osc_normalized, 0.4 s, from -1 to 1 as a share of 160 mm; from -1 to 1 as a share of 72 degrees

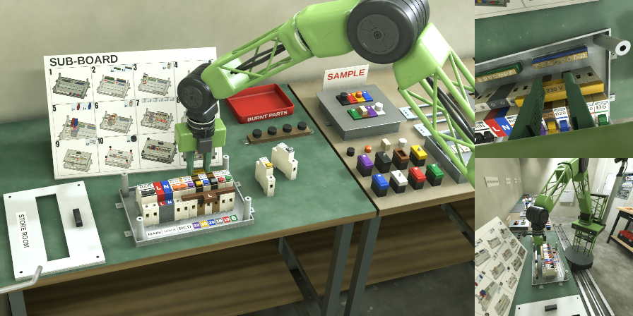R 941 88 60, 2 2 -100, -62 -78 -3, 29. Base. Camera 176 1213 1165, 40 -68 -61, -84 -54 5

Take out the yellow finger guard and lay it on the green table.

[0.002, 0.001, 0.047, 0.016, -0.012, -0.001, 0.73, 0.000, 0.000, 0.000]
